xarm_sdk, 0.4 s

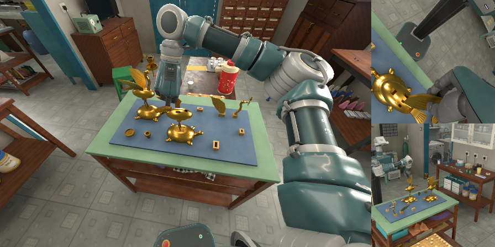R 521 -33 273, 39 11 -91, -91 20 -36, 0, tips 12 40 123, 24 52 126, 4 53 126, -10 43 56, -22 41 51. Base. Camera 131 -16 585, 64 -11 -76, -18 -98 0
arm.set_servo_cartesian([521.0, -33.3, 273.4, -158.2, 10.2, -98.1])
arm.set_gripper_position(0)
arm.move_thumb(12.4, 40.1, 123.3)
arm.move_index(24.0, 51.9, 125.7)
arm.move_middle(4.2, 53.4, 125.6)
arm.move_ring(-10.3, 43.0, 56.3)
arm.move_little(-21.9, 41.3, 51.1)
base.move(0.0, 0.0, 0.0)

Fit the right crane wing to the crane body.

arm.set_servo_cartesian([519.6, -26.4, 272.9, -160.3, 6.8, -106.1])
arm.move_thumb(18.2, 67.9, 109.5)
arm.move_index(19.7, 38.1, 118.8)
arm.move_middle(4.9, 39.0, 117.4)
arm.move_ring(-10.6, 42.5, 55.8)
arm.move_little(-21.3, 40.6, 51.2)
base.move(-0.1, 0.1, 0.0)
